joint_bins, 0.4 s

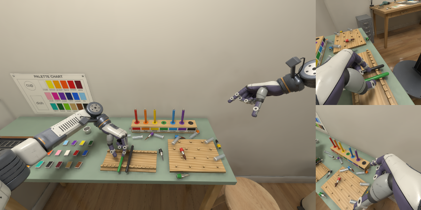R joints 90 65 -75 76 122 -73 7, 587 -330 261, -26 56 -79, 95 31 -9, 72, tips 15 -12 123, 15 106 124, 6 44 74, -10 40 66, -21 39 60. L joints 65 38 -67 67 122 -94 -56, 510 176 58, -50 -11 -86, 2 99 -14, 11, tips 15 -28 125, 15 -65 126, 6 -44 74, -10 -40 66, -21 -39 59. Torso joints 626. Base. Camera 139 1 558, 84 1 -55, 1 -100 0

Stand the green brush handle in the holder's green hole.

128 128 128 128 128 128 128 191 128 128 128 128 128 128 128 128 128 128 128 128 128 128 128 122 124 127 122 124 131 122 28 128 128 128 128 128 128 128 128 128 128 128 128 128 128 128 128 128 128 128
